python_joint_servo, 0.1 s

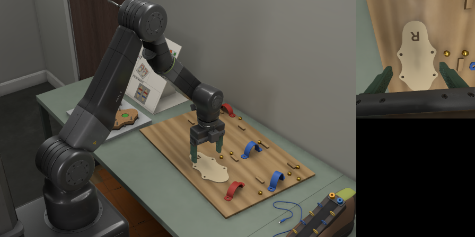R joints -7 49 89 0 42 -78, 559 -3 68, 0 0 -100, 100 -8 0, 92. Torso joints 496. Base. Camera -298 -968 1071, 50 66 -55, 79 -61 -1
arm.servo_j([-0.125, 0.857, 1.559, 0.005, 0.725, -1.369])
arm.gripper.move(0.092)
torso.move(0.496)
base.move(0.000, 0.000, 0.000)

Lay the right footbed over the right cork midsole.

arm.servo_j([-0.102, 0.888, 1.557, 0.000, 0.691, -1.381])
